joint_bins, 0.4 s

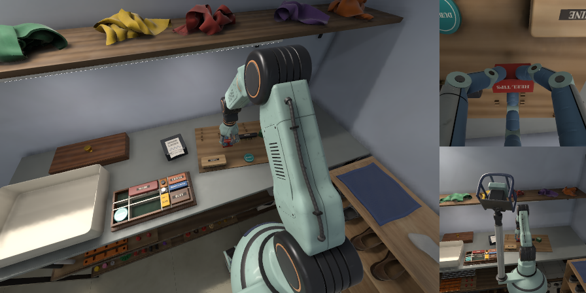R joints 3 43 96 1 37 -54, 536 -27 95, 1 0 -100, 63 78 1, 24, tips 0 -19 145, 15 5 144, -23 13 147. Torso joints 321. Base. Head -18 53. Camera 39 186 765, 57 -19 -80, -32 -95 0

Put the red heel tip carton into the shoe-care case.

93 114 145 124 125 161 17 128 128 128 128 128 128 128 128 128 128 128 128 128 128 128
